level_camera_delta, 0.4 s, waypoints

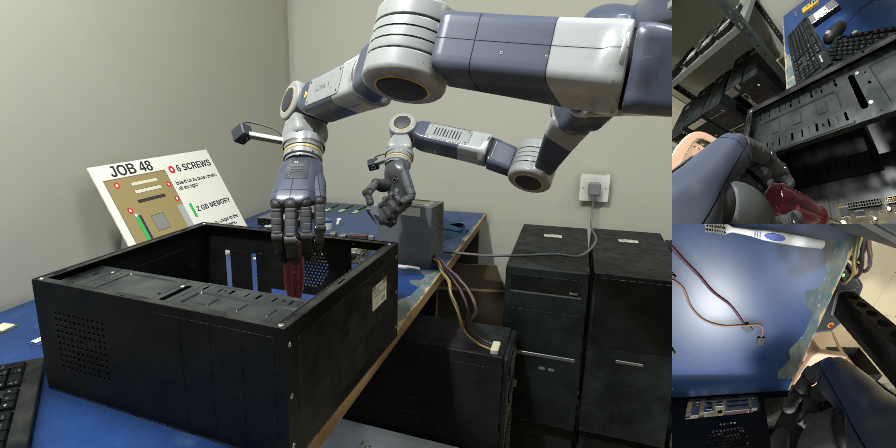R 72 239 1103, -65 24 -73, 50 85 -16, 8, tips 18 31 106, 18 63 108, 7 44 74, -10 40 66, -21 39 59. L -71 223 750, 0 100 -1, 9 1 100, 22, tips 16 -30 124, 22 -65 125, 4 -68 125, -12 -59 120, -28 -65 109. Base. Camera 411, 0 24 97, 100 2 0

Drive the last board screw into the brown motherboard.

R500500500500500500501t500500500i501499500m500500500r500500500l500500500 L500504500500500500485t503463483i498518494m501519491r500500500l500499500 B500500500
